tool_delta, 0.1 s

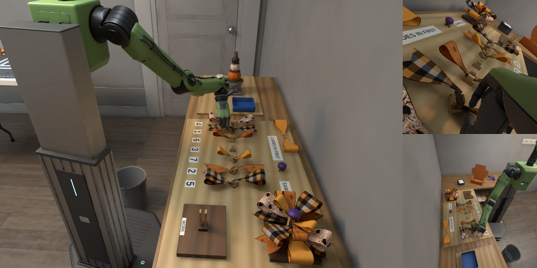R 125 748 1223, 7 100 0, 2 0 -100, 5, tips 18 32 107, 18 60 108, 6 44 67, -10 41 60. Base. Camera 1593, 0 54 84, 100 0 0

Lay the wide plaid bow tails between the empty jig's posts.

R501500473500500500495t500503498i500496499m500500500r500500500 B500500500
